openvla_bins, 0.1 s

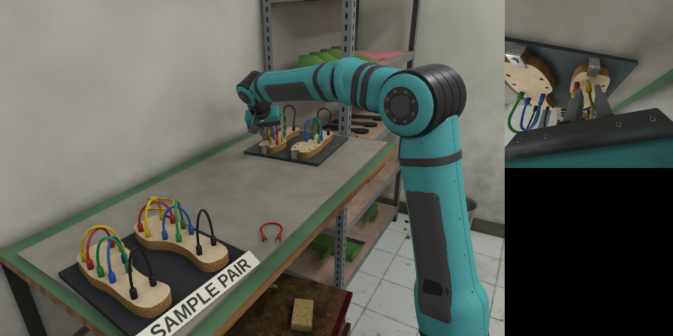R 58 -111 1298, 24 58 78, -97 10 23, 22. Camera 490, -6 -92 -39

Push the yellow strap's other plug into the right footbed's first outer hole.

128 128 128 128 128 128 51
